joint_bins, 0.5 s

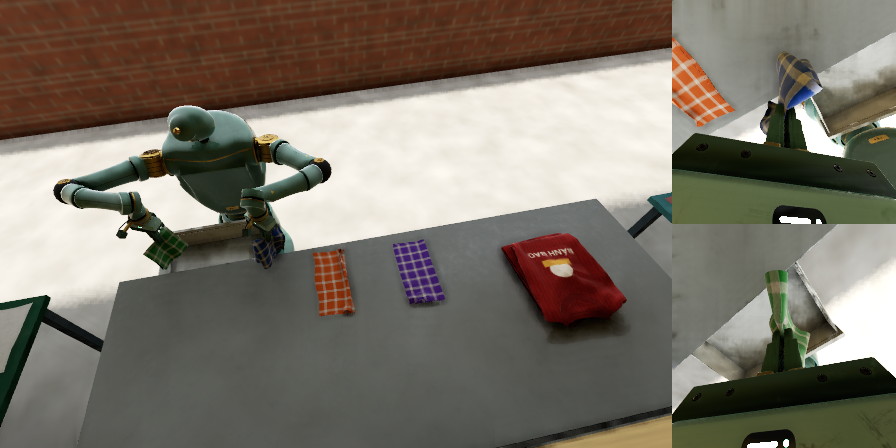R joints 127 55 -95 123 -112 115 53, 443 -224 951, 1 0 -100, -39 -92 0, 4. L joints 118 43 -85 104 145 -125 64, 518 199 960, 0 1 -100, -67 -74 -1, 4. Torso joints 184. Base. Camera 1292 386 1955, -62 6 -78, 16 99 -4

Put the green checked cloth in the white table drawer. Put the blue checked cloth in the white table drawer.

131 155 124 162 128 126 79 0 144 136 114 161 131 148 188 12 128 128 128 128
